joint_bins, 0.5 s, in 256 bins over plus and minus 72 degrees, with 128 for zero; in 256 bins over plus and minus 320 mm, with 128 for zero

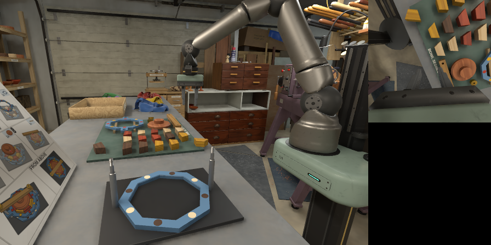R joints 68 23 35 104 -15 59 -101, 410 -311 149, 0 0 -100, 96 -27 0, 42. Torso joints 521. Base. Camera 646 517 293, -24 -93 -27, -97 24 1

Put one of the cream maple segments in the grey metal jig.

118 142 130 122 117 124 118 98 128 128 128 128
